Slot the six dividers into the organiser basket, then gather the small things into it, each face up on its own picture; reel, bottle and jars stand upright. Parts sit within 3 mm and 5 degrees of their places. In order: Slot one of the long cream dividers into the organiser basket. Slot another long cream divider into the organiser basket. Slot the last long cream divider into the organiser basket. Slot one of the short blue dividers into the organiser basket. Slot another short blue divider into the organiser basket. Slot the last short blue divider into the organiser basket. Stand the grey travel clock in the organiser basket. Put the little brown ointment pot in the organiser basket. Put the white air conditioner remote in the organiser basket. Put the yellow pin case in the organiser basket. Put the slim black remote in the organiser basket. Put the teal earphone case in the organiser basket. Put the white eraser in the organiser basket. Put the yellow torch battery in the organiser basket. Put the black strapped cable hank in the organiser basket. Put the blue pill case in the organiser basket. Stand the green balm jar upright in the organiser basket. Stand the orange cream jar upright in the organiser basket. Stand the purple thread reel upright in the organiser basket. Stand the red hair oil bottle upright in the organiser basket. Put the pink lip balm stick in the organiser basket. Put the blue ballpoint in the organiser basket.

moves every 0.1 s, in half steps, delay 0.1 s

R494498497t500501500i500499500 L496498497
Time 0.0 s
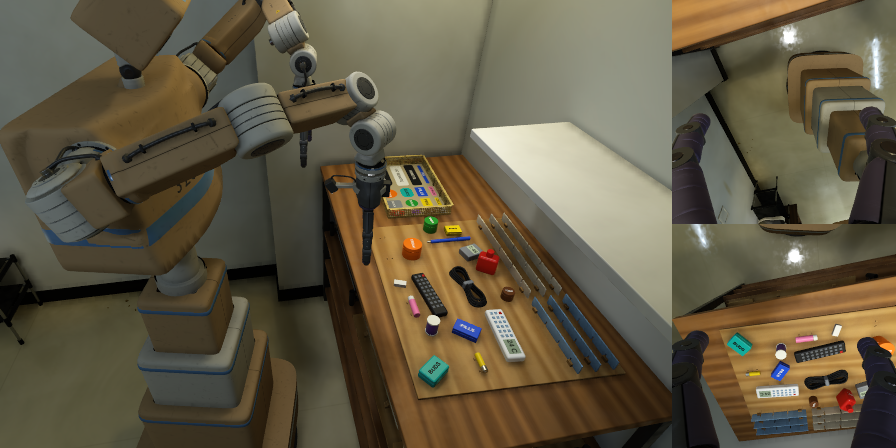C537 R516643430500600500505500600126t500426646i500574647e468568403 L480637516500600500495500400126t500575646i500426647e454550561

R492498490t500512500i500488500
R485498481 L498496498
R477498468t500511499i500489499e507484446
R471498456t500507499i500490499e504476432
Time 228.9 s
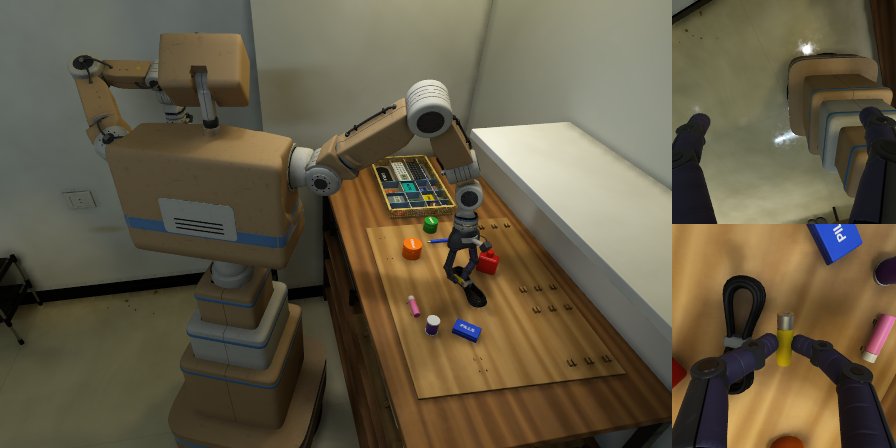C537 R583701460503597478409494460009t500488646i500513646e547587465 L372680575500600500598500480126t500575646i500426647e320603564

R498496498502500500500
R498496498
hold
hold
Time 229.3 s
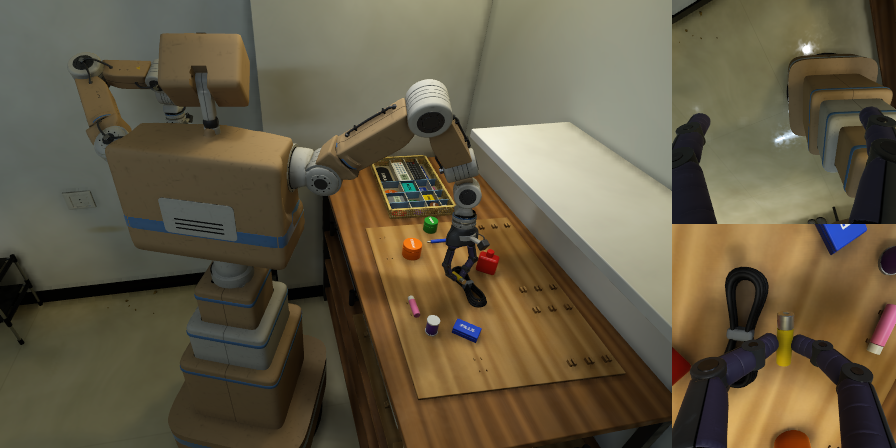C537 R583701461504598478408495461009t500488646i500513646e547587465 L372680575500600500598500480126t500575646i500426647e320603564

hold
B503501500
B511505500
B522509500
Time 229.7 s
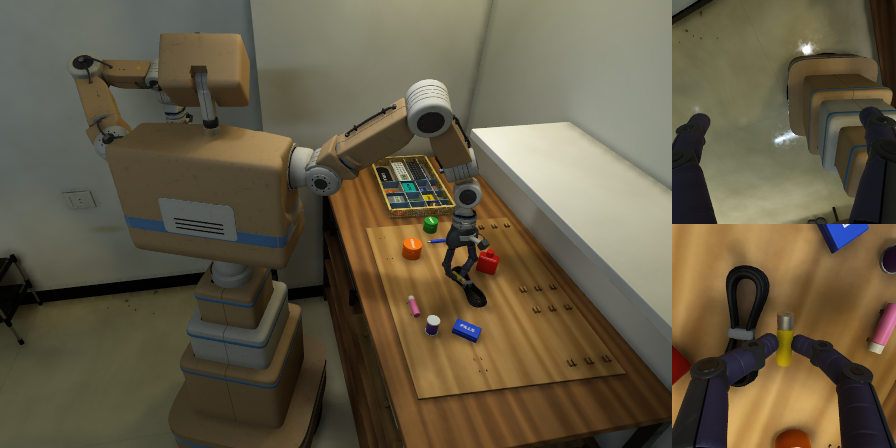C537 R583701461504598479408495461009t500488646i500513646e547587466 L372680575500600500598500480126t500575646i500426647e320603564

B532513500
B537516500
B539517500
B537516500
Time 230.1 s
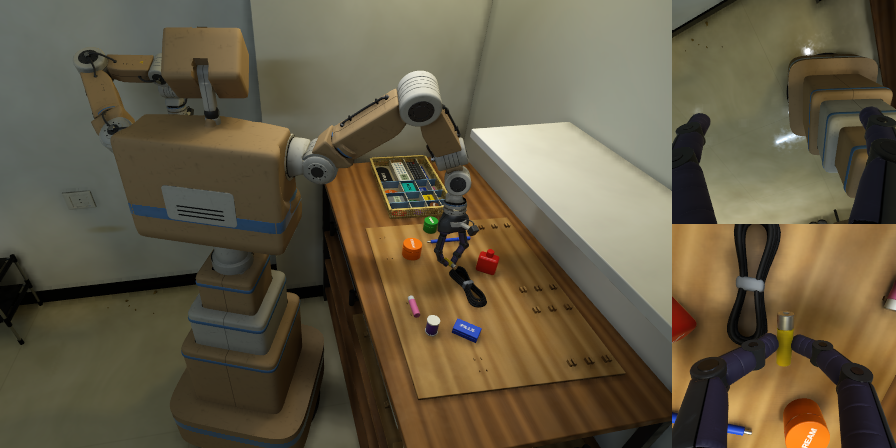C537 R579701477504598478408495461009t500488646i500513646e544587479 L368680591500600500598500480126t500575646i500426647e317603578

B531513500
B521509500
B510504500
hold
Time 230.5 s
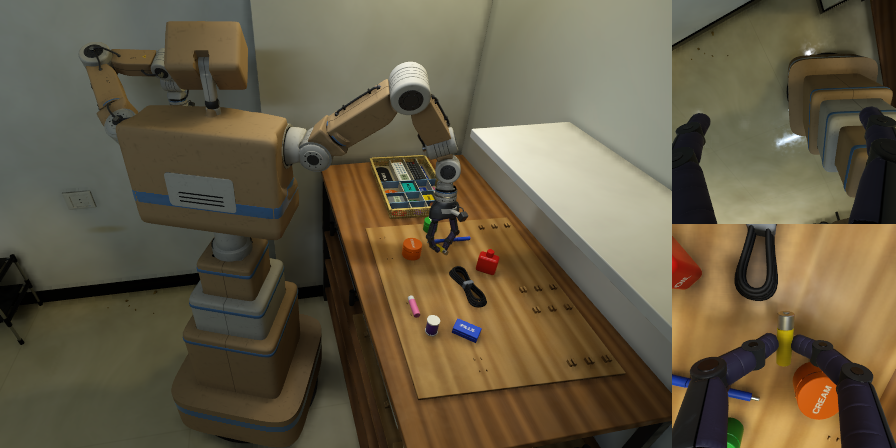C537 R577701490504598478408495461009t500488646i500513646e541587493 L365680604500600500598500480126t500575646i500426647e314603592

hold
hold
hold
hold
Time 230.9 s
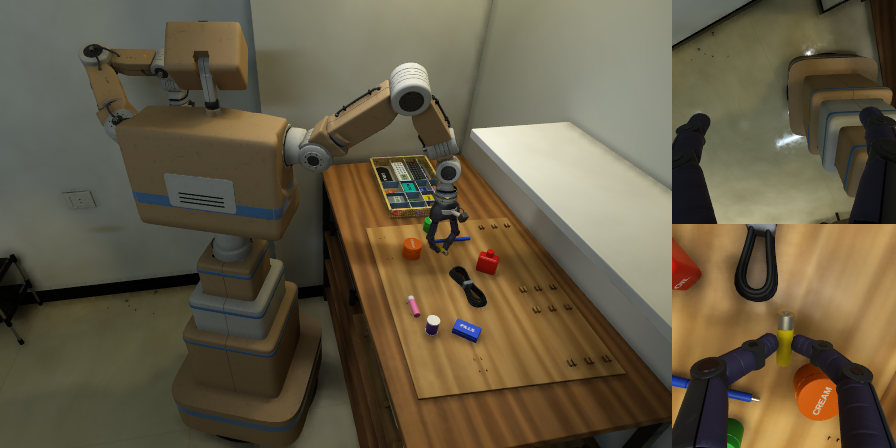C537 R577701489504598479408495461009t500488646i500513646e541587494 L366680603500600500598500480126t500575646i500426647e314603593

hold
hold
R497496516
R499494540498500500500
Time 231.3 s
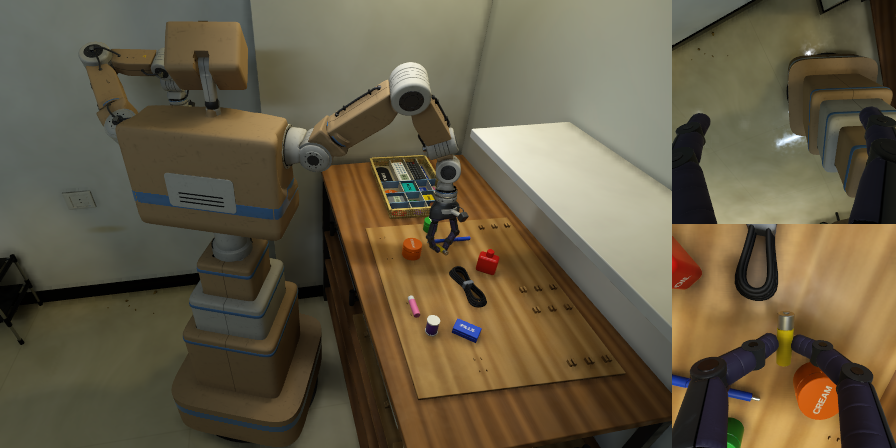C537 R577701490504598479408495461009t500488646i500513646e541587494 L366680604500600500598500480126t500575646i500426647e315603593

R501492563497504495500
R504488582498508489500
R510482595499514480500
R515476602501520472500
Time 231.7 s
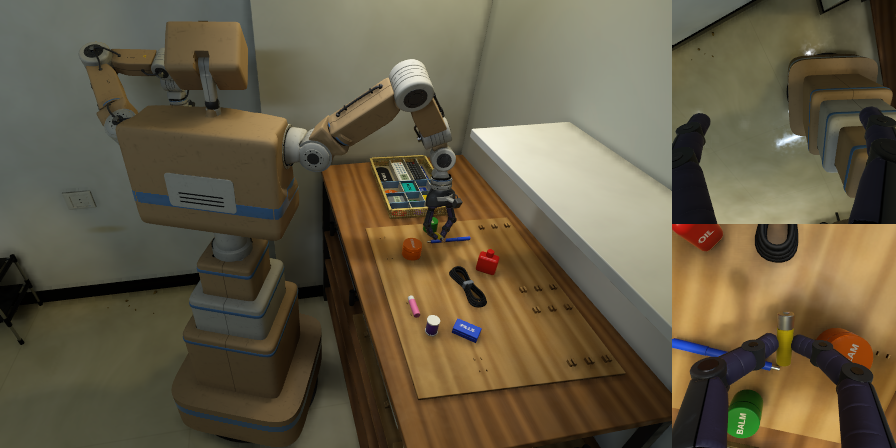C537 R578700505508597476406500465009t500488646i500513646e543587500 L366680604500600500598500480126t500575646i500426647e315603593

R520478607504522468500
R525482612507520471500
R528490617513516484500e508516568
R530498617517512497500e511524567
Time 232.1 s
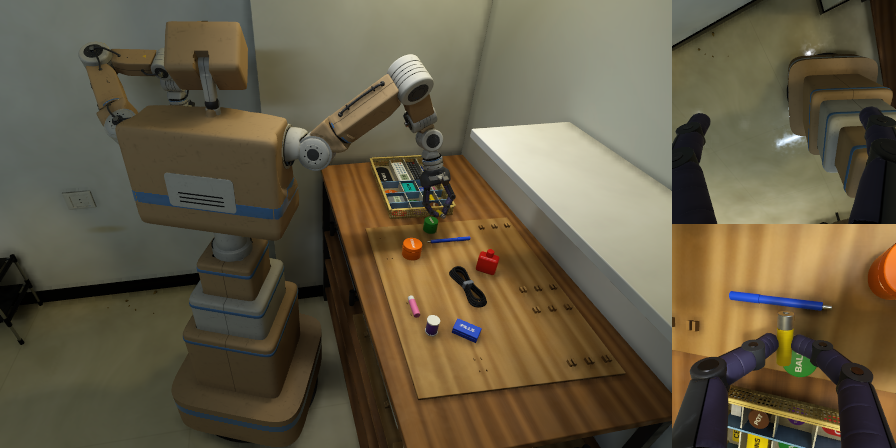C537 R583696530525594477404520480009t500488646i500513646e544588513 L366680604500600500598500480126t500575646i500426647e315603593

R531506613517506507500
R532512607518502515500
R530514597517500519500
R525514588517498519500
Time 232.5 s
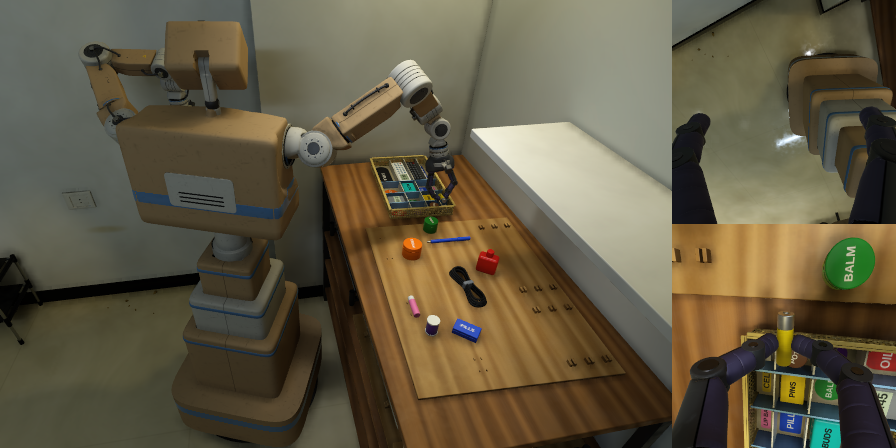C537 R589698552518597486402517487009t500488646i500513646e547595527 L366680604500600500598500480126t500575646i500426647e314603592

R523512577515498517500
R521510567514500515500
R515506553512500510500
R510506538509500508500
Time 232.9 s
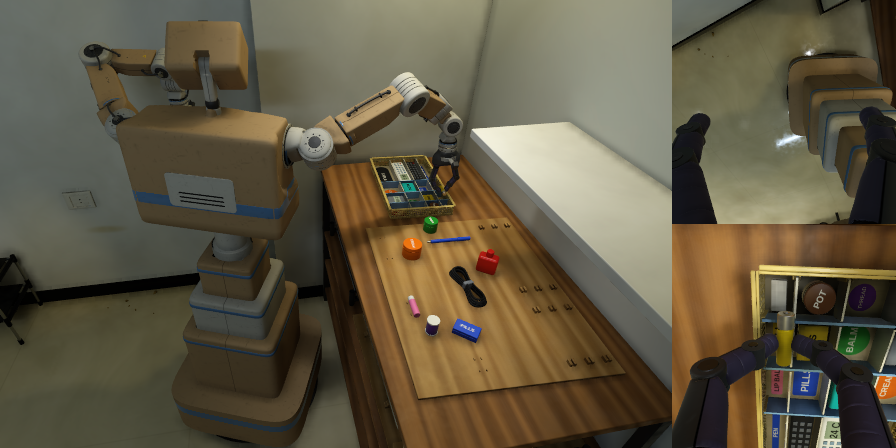C537 R594702572504600496401503488009t500488646i500513646e548607538 L366680604500600500598500480126t500575646i500426647e314603592

R506508523507500505500
R502510511
R500504502
hold
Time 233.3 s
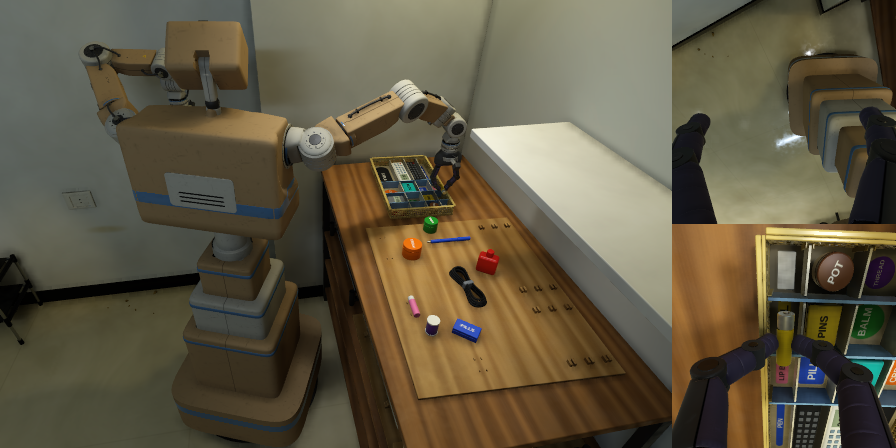C537 R595705576500600500401500488009t500488646i500513646e549613542 L366680604500600500598500480126t500575646i500426647e314603592

hold
R498496498
hold
R496498497
R496504497
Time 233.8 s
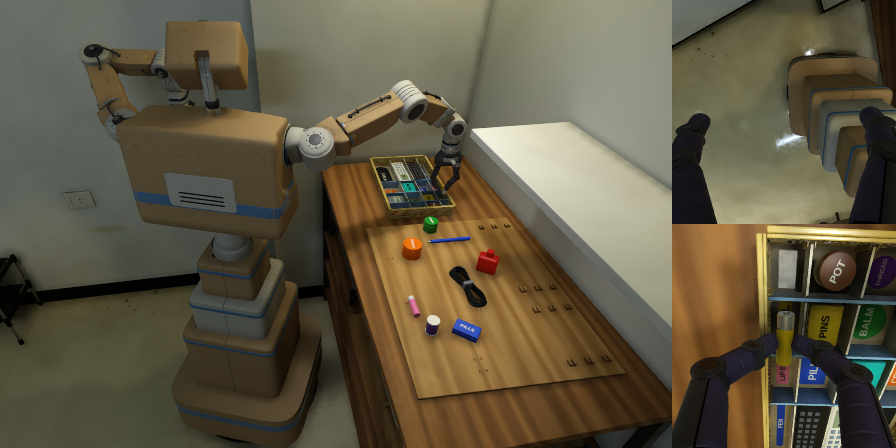C537 R596705577500600500401500488009t500488646i500513646e549613542 L366680604500600500598500480126t500575646i500426647e314603592

R498510500502498500500
R498506500
hold
hold
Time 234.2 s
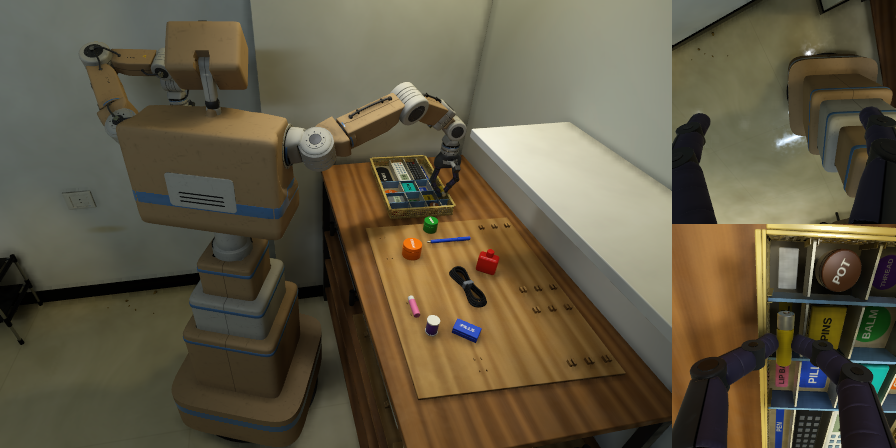C537 R595707577500600501401500487009t500488646i500513646e549615542 L366680604500600500598500480126t500575646i500426647e314603592

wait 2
Rt500505498i500494498
Rt500501500i500499500
Rt500498500i500502500
Rt500495500i500504500
hold
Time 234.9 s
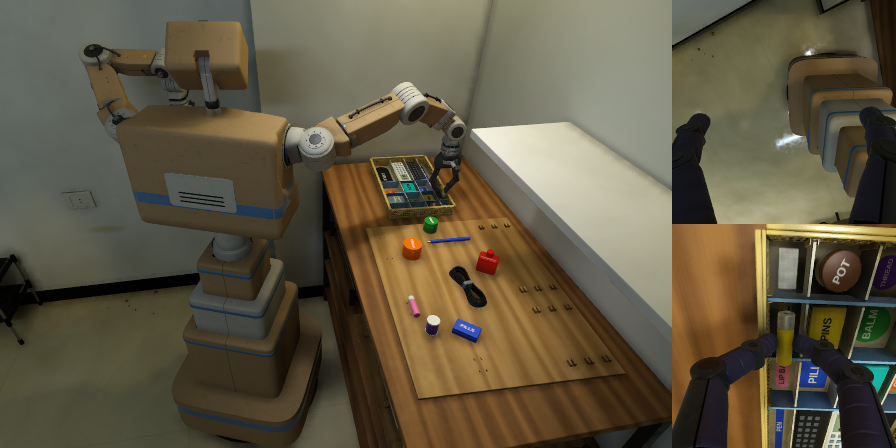C537 R596707577500600501401500487011t500487646i500514647e549614542 L366680604500600500598500480126t500575646i500426647e314603592

hold
Rt500498500
hold
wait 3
R498492498
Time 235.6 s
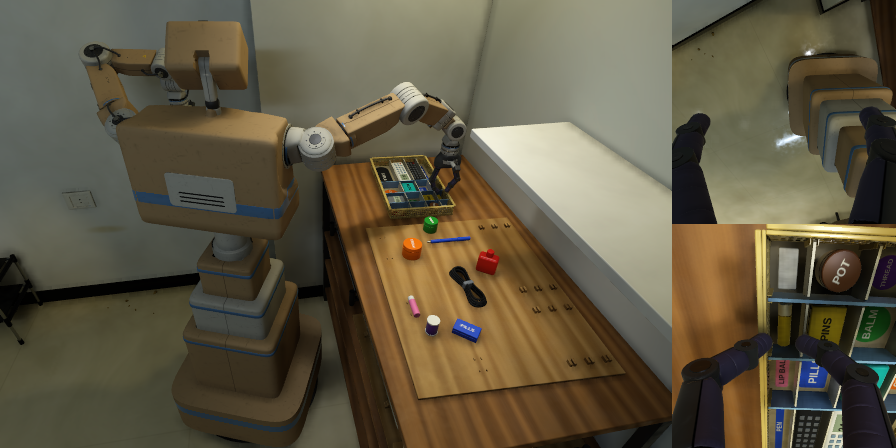C537 R596707577500600501401500487020t500482646i500518647e549614542 L366680604500600500598500480126t500575646i500426647e314603592

hold
hold
R496494499
hold
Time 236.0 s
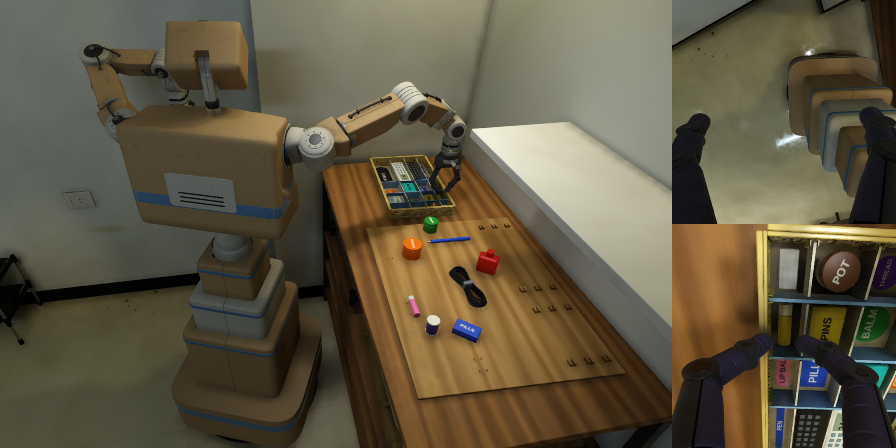C537 R596706577500600501401500487020t500482646i500518647e549614542 L366680604500600500598500480126t500575646i500426647e314603592

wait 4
R496496499
hold
R496496497
hold
R496494497t500494500i500506500
R495480495t500482500i500518500
R493466491t500479500i500521500
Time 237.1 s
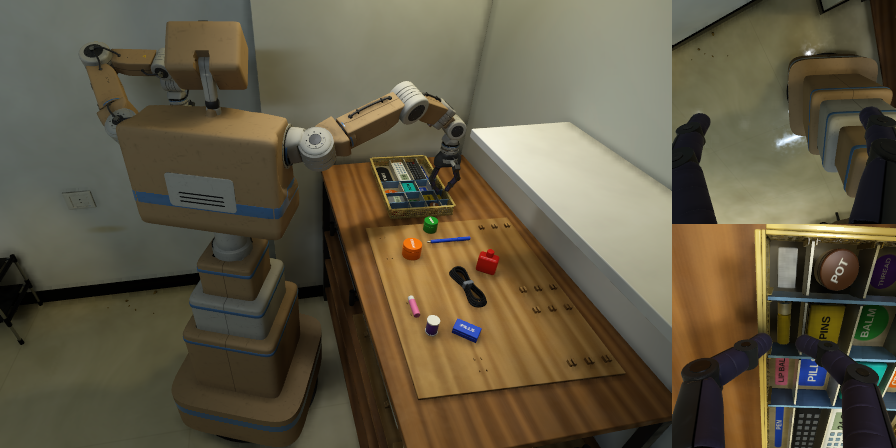C537 R595706577500600501401500487021t500481646i500519647e549614542 L366680604500600500598500480126t500575646i500426647e314603592

R489464484498498500500t500485500
R482468473
R477472459498496498500
R469476446499494496500
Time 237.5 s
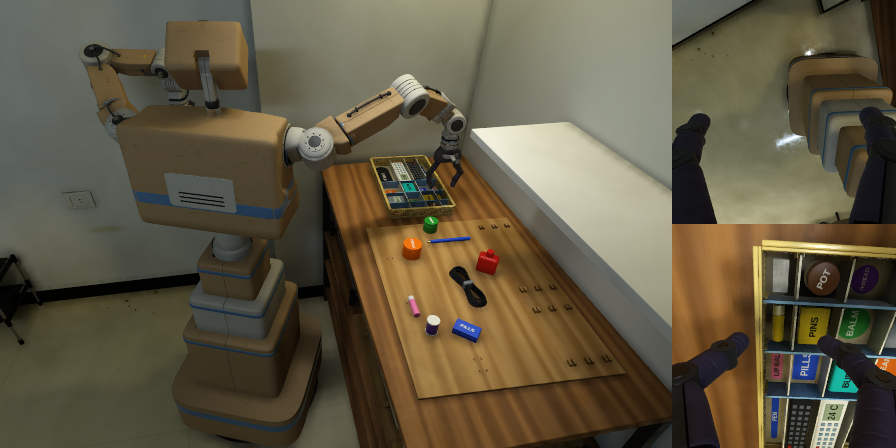C537 R593700574500600500401500486061t500461646i500538647e549607538 L366680604500600500598500480126t500575646i500426647e314603592

R461480432497494495500
R456486425495492495500
R452492416495492495500
R450496414495492495500
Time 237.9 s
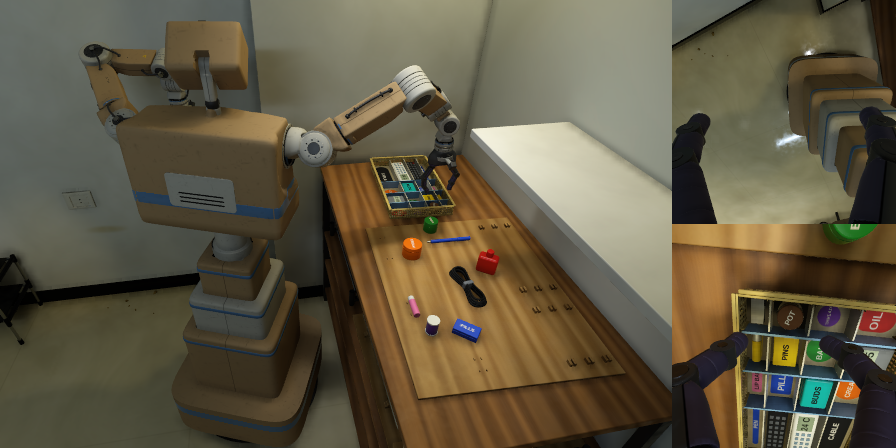C537 R586696560504600499402504481062t500460646i500539647e549597523 L366680604500600500598500480126t500575646i500426647e314603592

R447498406495490495500e482468426
R447500397495490495500e476468427
R453502396497492495500e474474428
R460504393498492498500e470478430
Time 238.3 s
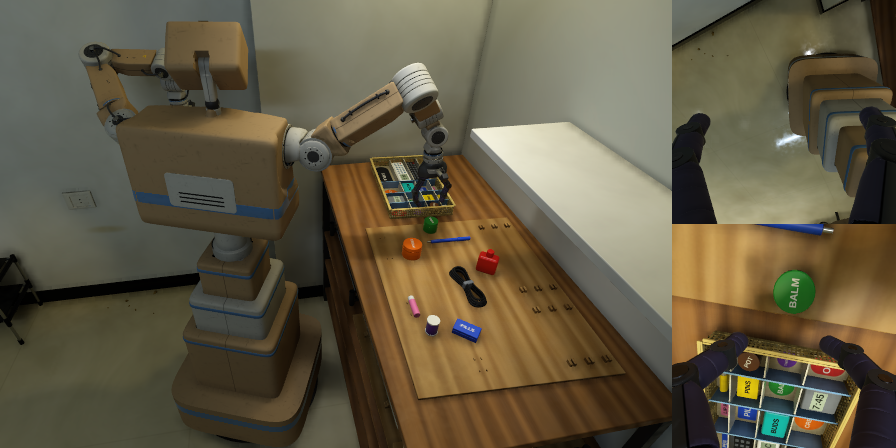C537 R576696539509600497404508474062t500460646i500539647e546591505 L366680604500600500598500480126t500575646i500426647e314603592

R471504399500492500500e469482436
R482504404502494500500e470488440
R494504404506496503500e468492440
R505502403507498505500
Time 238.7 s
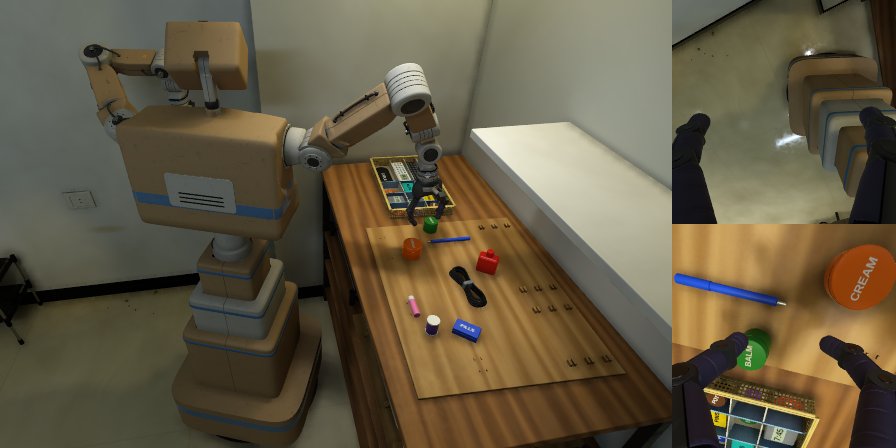C537 R570698517511599498405510469062t500460646i500539647e539586488 L366680604500600500598500480126t500575646i500426647e315603593

R518502398511498506500
R530504398515500507500
R540504401515500509500
R546504413514502511500
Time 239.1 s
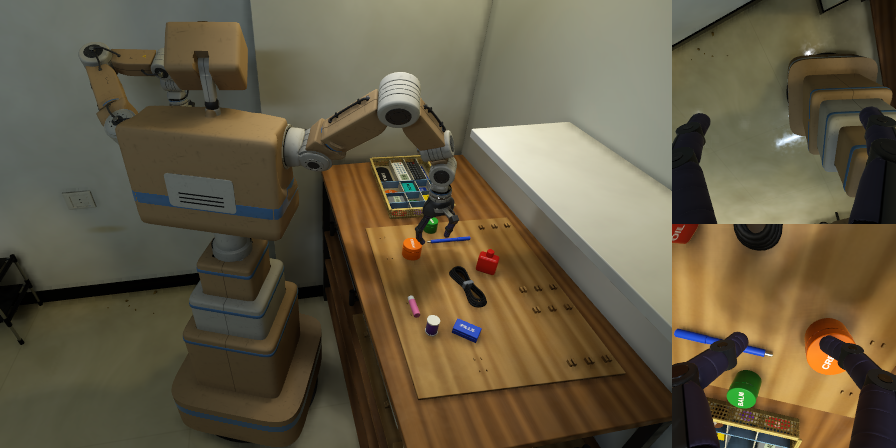C537 R575699496506600508405508468062t500460646i500539647e533588475 L366680604500600500598500480126t500575646i500426647e315603593

R546504423514502511500
R543504430515502509500
R538506436513504508500
R534506443511504506500
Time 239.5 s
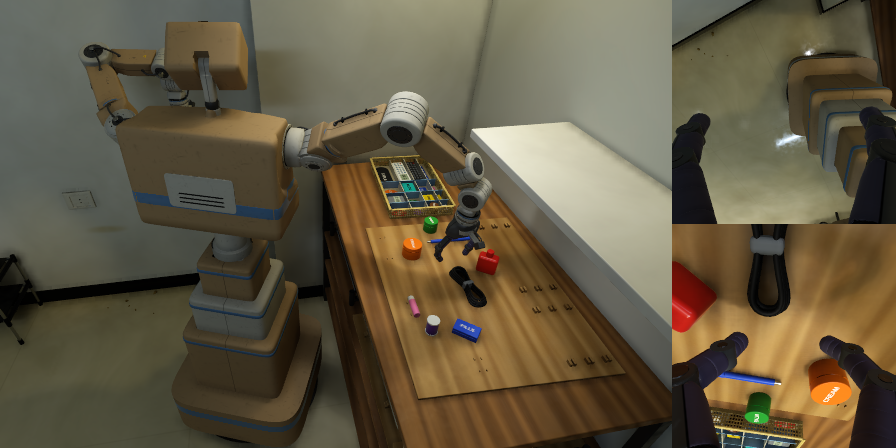C537 R585701479498598519405504470062t500460646i500539647e537597470 L366680604500600500598500480126t500575646i500426647e315603593

R529508452509502506500
R521510461507502505500
R515510470504502503500
R512510480502500500500
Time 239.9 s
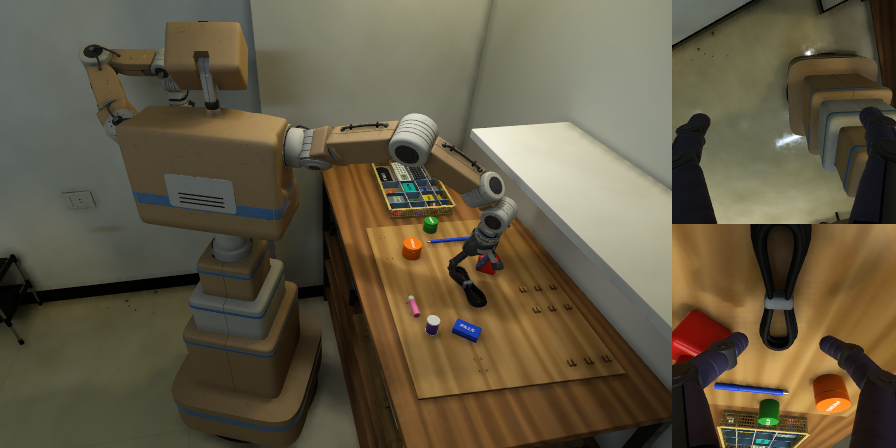C537 R591703469492596527404500472062t500460646i500539647e543608469 L366680604500600500598500480126t500575646i500426647e314603593

R506514489502500500500
R501516494
R500508498
hold
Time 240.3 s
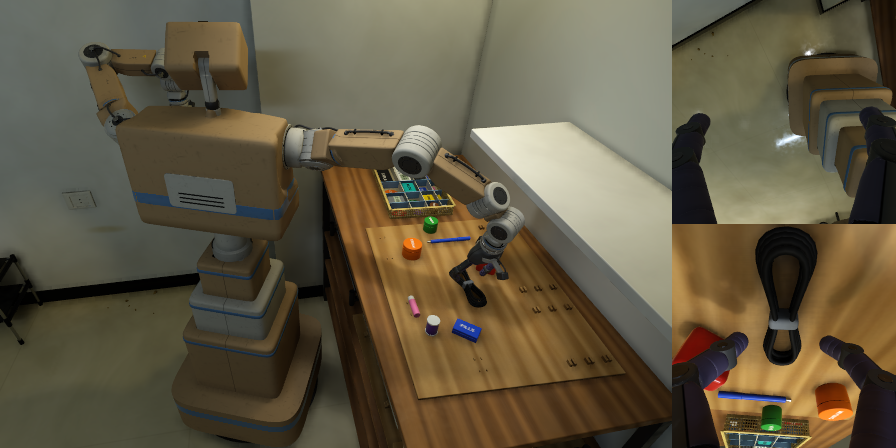C537 R593707466491595529404500472062t500460646i500539647e545614469 L366680604500600500598500480126t500575646i500426647e314603593

R498498500
hold
R498500498t500505500i500495500
R498514498
